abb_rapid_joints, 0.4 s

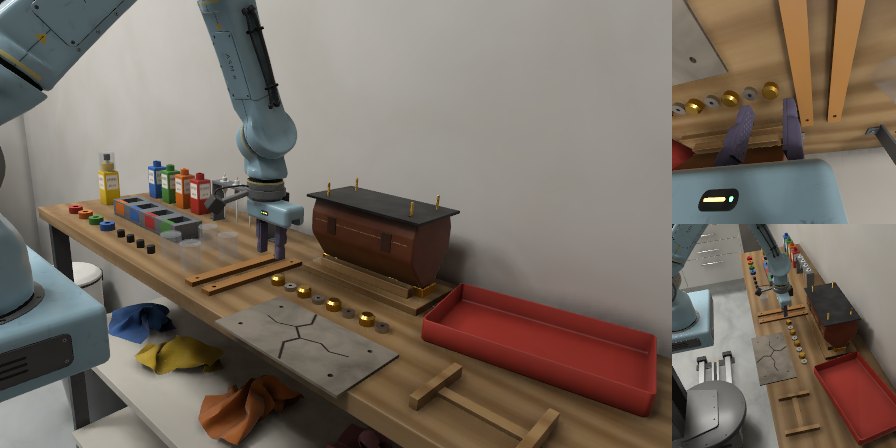R joints 6 37 2 122 -8 24 -10, 485 -38 70, -1 0 -100, 0 100 0, 35. Torso joints 540. Base. Camera -27 -654 350, 72 63 -28, 67 -74 5
MoveAbsJ [6.5,37.4,1.6,121.8,-8.3,24.5,-9.6], vmax, fine, tool0;
g_MoveTo 35.0;
Set_torso [540.3];
Set_base [0.0,0.0,0.0];

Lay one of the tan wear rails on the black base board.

MoveAbsJ [0.8,42.5,0.9,122.2,-5.8,18.1,-4.1], vmax, fine, tool0;
g_MoveTo 34.5;
Set_base [0.0,-0.1,0.0];
